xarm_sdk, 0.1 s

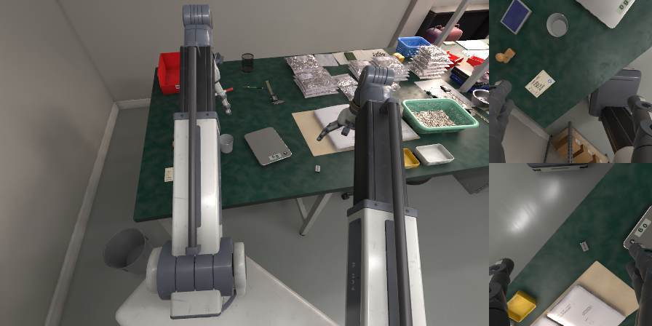R 627 67 279, 0 0 -100, 0 100 0, 126, tips 0 -75 146, 12 74 147, -12 74 147. L 451 491 377, 0 0 -100, 0 -100 0, 126, tips 0 75 145, 12 -74 147, -12 -74 147. Camera 22 44 838, 49 35 -79, 58 -81 0
right.set_servo_cartesian([626.8, 67.4, 278.7, -180.0, -0.1, 180.0])
right.set_gripper_position(850)
right.move_thumb(0.0, -74.9, 145.6)
right.move_index(11.5, 73.6, 146.8)
right.move_middle(-11.5, 73.6, 146.8)
left.set_servo_cartesian([451.5, 491.2, 377.3, 180.0, 0.0, 0.0])
left.set_gripper_position(850)
left.move_thumb(0.0, 75.2, 145.4)
left.move_index(11.5, -74.1, 146.5)
left.move_middle(-11.5, -74.1, 146.5)

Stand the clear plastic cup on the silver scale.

right.set_servo_cartesian([626.9, 67.5, 278.3, -180.0, -0.1, 180.0])
left.set_servo_cartesian([451.7, 491.4, 376.8, 180.0, 0.0, 0.0])
left.move_thumb(0.0, 74.2, 145.4)
left.move_index(11.5, -73.1, 146.5)
left.move_middle(-11.5, -73.1, 146.5)
